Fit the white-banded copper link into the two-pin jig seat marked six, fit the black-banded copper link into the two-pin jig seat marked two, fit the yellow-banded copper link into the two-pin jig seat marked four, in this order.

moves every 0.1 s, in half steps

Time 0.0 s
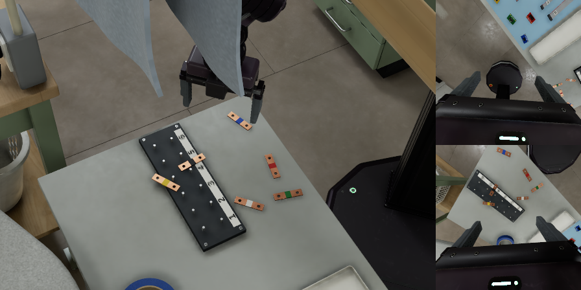C555 R512750439500600500596500472110e538665509 L617744371500600500404500528110e686670399

R503498503 L504498502
R506506500e500496492
R510518499500500500460e503492489
R516540497500500500460e495502486
R523566496500502500460e482520486 L503500503
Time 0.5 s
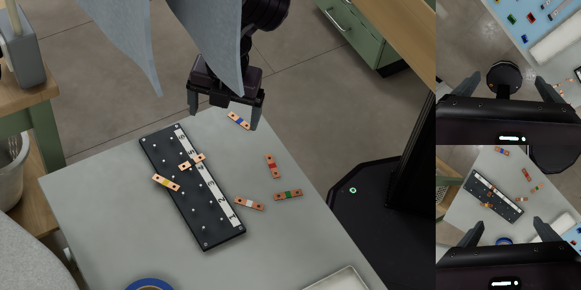C555 R515757439500600500596500472092e539665508 L617744371500600500404500528110e686670399

R527582494499502501470
R529590493499502501500
R530592492
R530592492500502500500
R532592493
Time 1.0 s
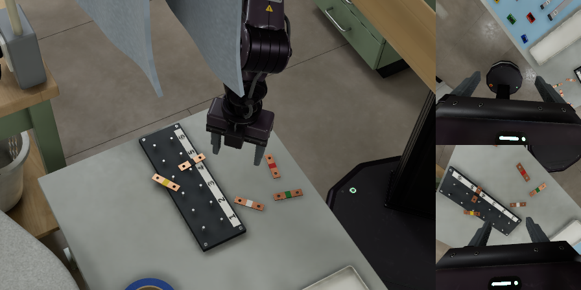C555 R522783436500600501595500470069e531676503 L617744371500600500404500528110e686670399

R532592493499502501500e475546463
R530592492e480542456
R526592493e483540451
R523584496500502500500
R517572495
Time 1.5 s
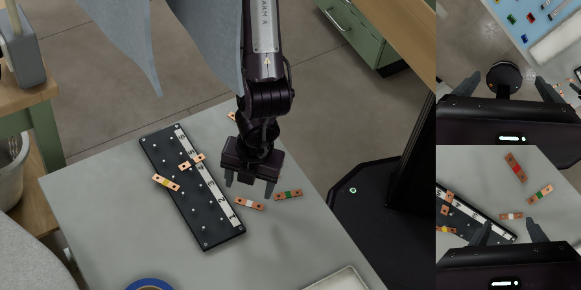C555 R529808434500600501595500468069e525688491 L617744371500600500404500528110e686670399

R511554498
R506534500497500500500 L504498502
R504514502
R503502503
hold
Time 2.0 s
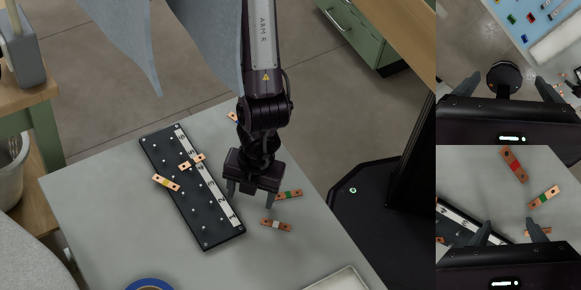C555 R530815434500600500595500468069e525691486 L617744371500600500404500528110e686670399

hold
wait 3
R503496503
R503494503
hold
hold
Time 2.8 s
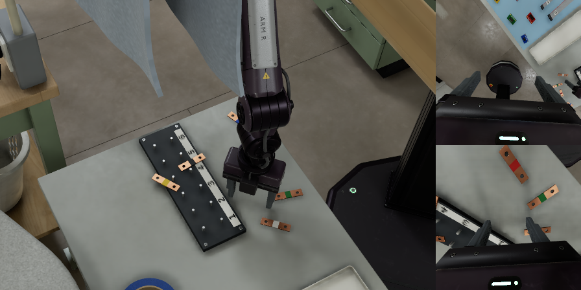C555 R530815434500600500595500468069e525691486 L617744371500600500404500528110e686670399

R503496503
R503484500
R509470495500500500503
R531464475497498503500
R552468453496494504500
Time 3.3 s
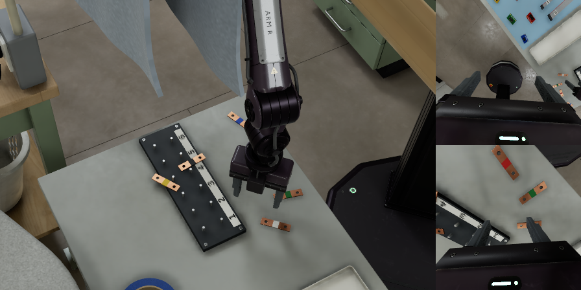C555 R534809429499600498595500469072e525689486 L616744371500600500404500528110e686670399

R555494448496494504500
R548522455496494504500
R531530472
R513524491
R504512502
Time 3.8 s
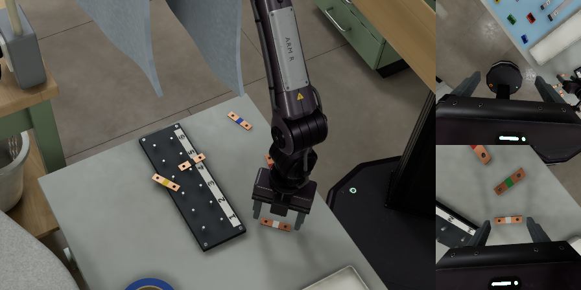C555 R543814421497600496596502473072e528689472 L617744371500600500404500528110e686670399

hold
hold
hold
R501508499502500496500
R499518499502498493500
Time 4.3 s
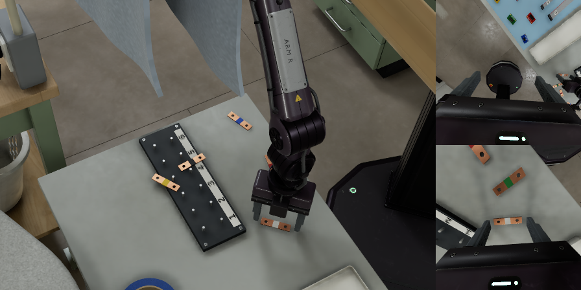C555 R543816421499600496596500473072e528690471 L617744371500600500404500528110e686670399

R500516500500498494500
R501508501500500497500
hold
hold
R501498501500500500460
R501498501500500500460
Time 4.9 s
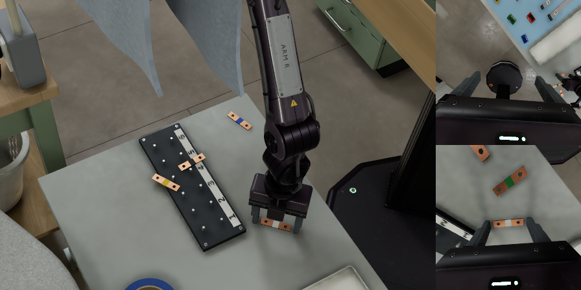C555 R542818421501600497596498473072e528691470 L617744371500600500404500528110e686670399

R501498501500500500460
hold
R503498503500500500460
R503498503500500500490
R501498501500500500490
R503498500499500501490
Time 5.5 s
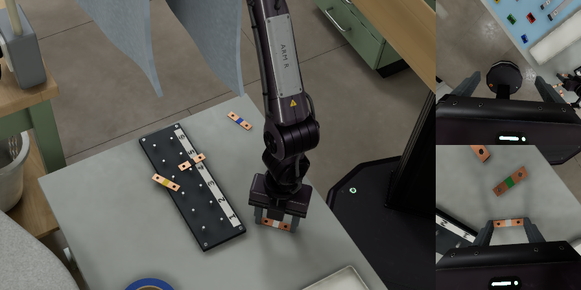C555 R542818421502600497596498473060e527691470 L617744371500600500404500528110e686670399

hold
R501498501500500500500
R501498501
hold
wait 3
R504500502
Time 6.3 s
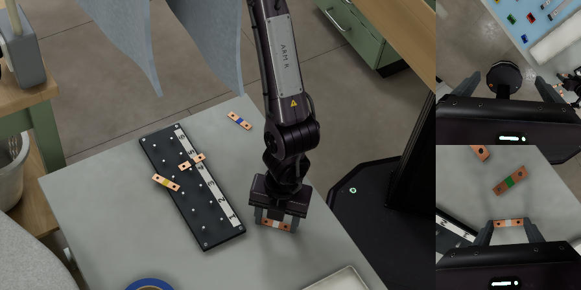C555 R542818420501600497596498473060e528691470 L617744371500600500404500528110e686670399

hold
hold
hold
R503486503
R498470504500498500500
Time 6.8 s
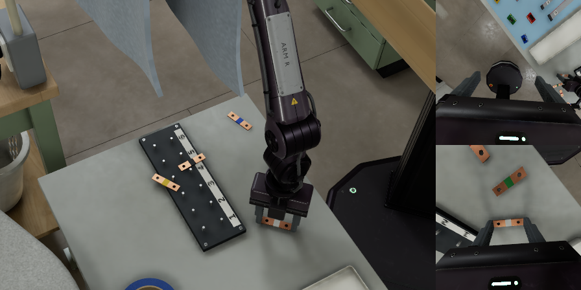C555 R543816421501600497596498473060e527691471 L617744371500600500404500528110e686670399

R481452517500492500500
R461446532501484501500
R441464550501476501500e494486565
R423486564501470501500e495496563
R417498566501468501500e497500559
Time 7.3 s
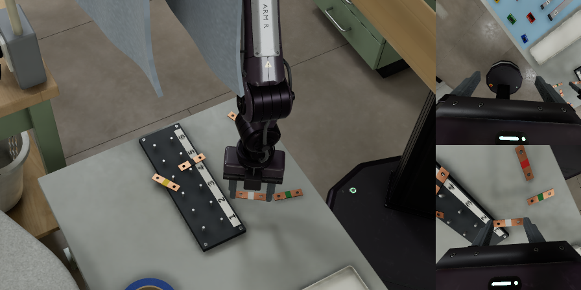C555 R527807433502600497600498494060e526687488 L617744371500600500404500528110e686670399

R417498566501468501500e502496547
R417498569501466501500e505486533
R417498569501466501500e508478517
R417498569501466501500e508478506
R420498569503468503500
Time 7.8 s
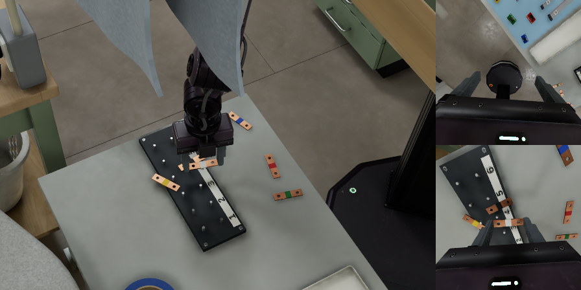C555 R503808451502600499597499526060e527682497 L617744371500600500404500528110e686670399

R424496562501470504500
R432498556500472503500
R445502546500478500500
R460504536501484501500
R477508523500490503500
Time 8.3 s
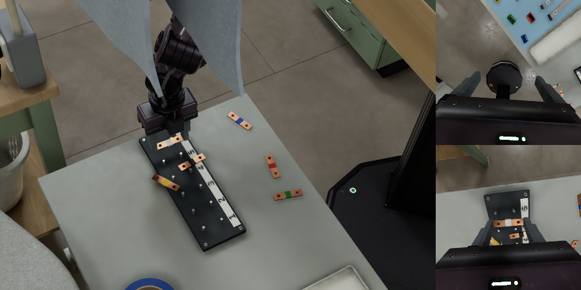C555 R487809463500600499589500546060e528682498 L616744371500600500404500528110e686670399

R491510511
R498506507500498500500
hold
hold
R497498508
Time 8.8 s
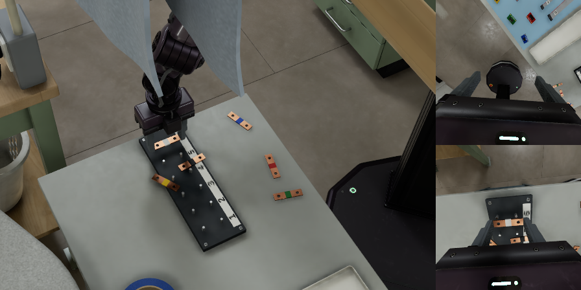C555 R486810464501600499588500547060e527683498 L617744371500600500404500528110e686670399

R491498514
R492500509
R498502504
R504502502
R504500502
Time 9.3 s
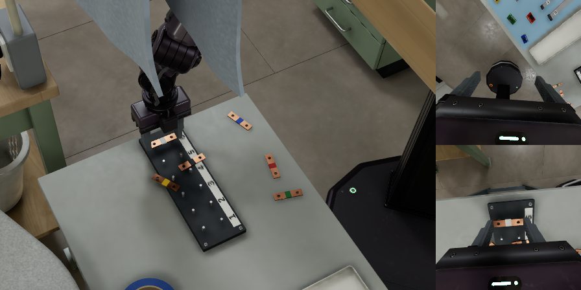C555 R484811466501600499588500547060e527684498 L617744371500600500404500528110e686670399

R504500502
R503502503
R503504503
R501502501
R503500500
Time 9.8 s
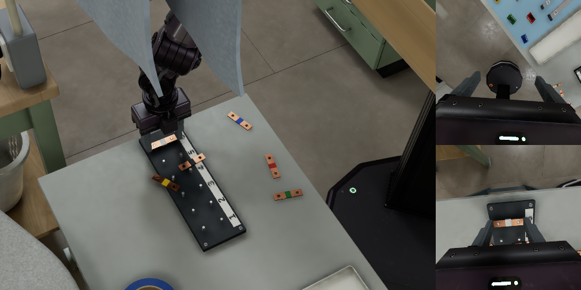C555 R484812466501600499588500547060e526685498 L617744371500600500404500528110e686670399

hold
hold
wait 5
R503500500e498504491
R503506500
R503508500
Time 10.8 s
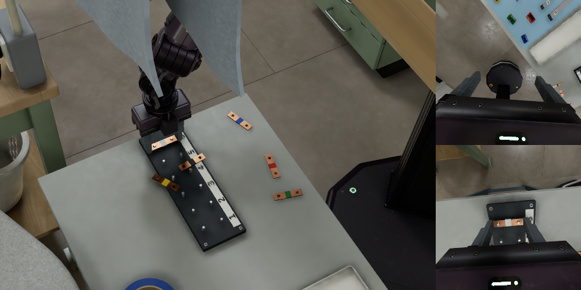C555 R484814466501600500588500548060e526686497 L617744371500600500404500528110e686670399

R504506502500500500514
R503502500499500501510
hold
hold
R503498503500500500500
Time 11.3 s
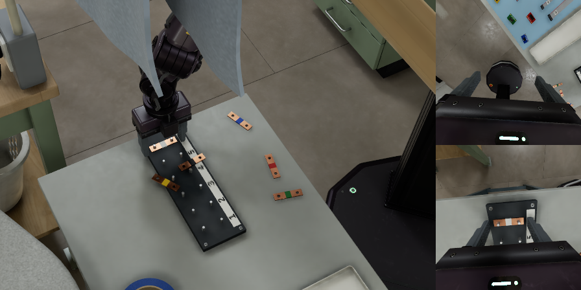C555 R484815465500600499588500548070e526687497 L617744371500600500404500528110e686670399

hold
hold
R504496502
hold
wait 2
R503482503
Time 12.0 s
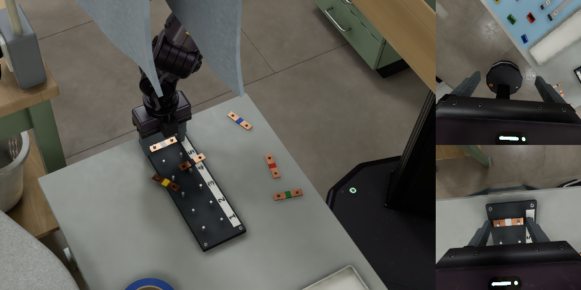C555 R484815465500600499588500548070e526687497 L617744371500600500404500528110e686670399

R507466499500498500503
R534462481500494500500
R562468464500490500500
R567486458501488501500
R562506461501490501500e498502483
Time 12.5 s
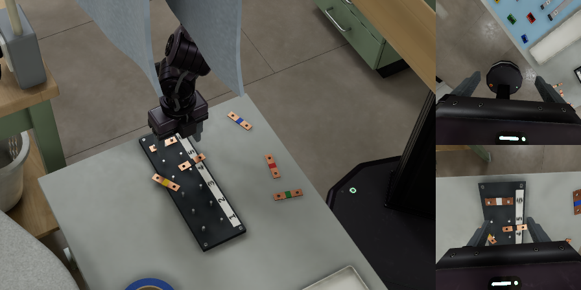C555 R495808459500600499585500553073e528679497 L617744371500600500404500528110e686670399

R541518477500494500500e494514484
R517520492
R506512500
R504502502
hold
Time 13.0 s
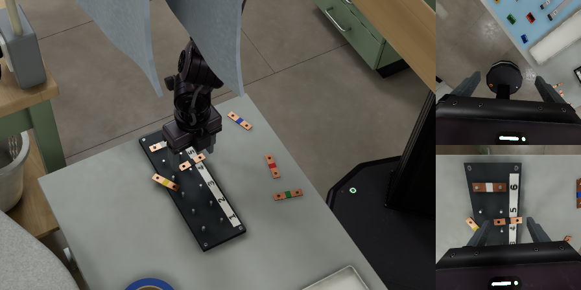C555 R500812455500600500583500556073e527682495 L616744371500600500404500528110e686670399

hold
R501506499500498500500
R499512499
R499512501503498500500
R501506501
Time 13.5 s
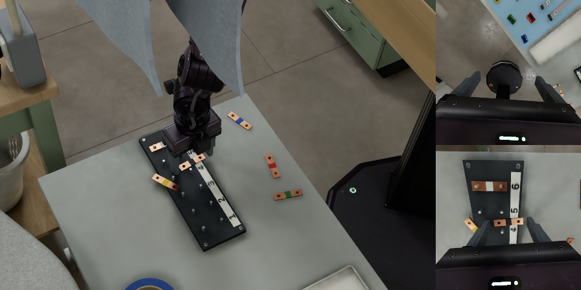C555 R500814455500600501582500557073e526684494 L617744371500600500404500528110e686670399

R504502502500500500500
hold
hold
R503496503500500500460
R503498503500500500460
R501498501499500501460
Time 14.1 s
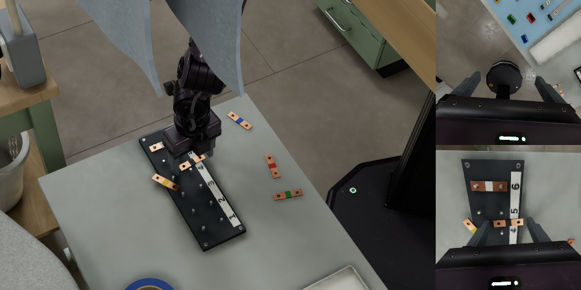C555 R500815455500600501582499557073e526685494 L617744371500600500404500528110e686670399

hold
R504496502500500500460
R504496502500500500490
R501496501500500500490
R501498501500500500490
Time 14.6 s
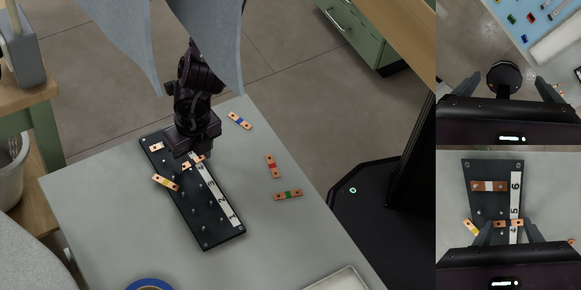C555 R500815455500600500582500557060e526685494 L617744371500600500404500528110e686670399

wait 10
R503498503
hold
hold
R503486503
R503474500
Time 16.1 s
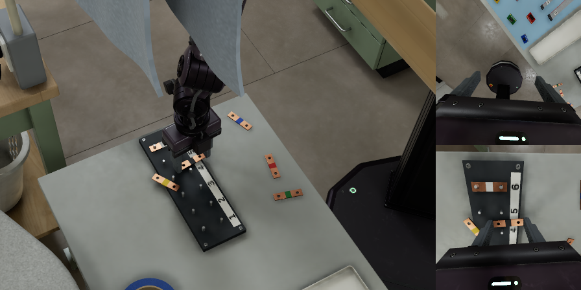C555 R500813455500600500582500557060e526684494 L616744371500600500404500528110e686670399

R507464481500502500500
R512462462500504500500
R516474437500506500500e499502466
R520490420500508500500e496514447
R519498422500508500500
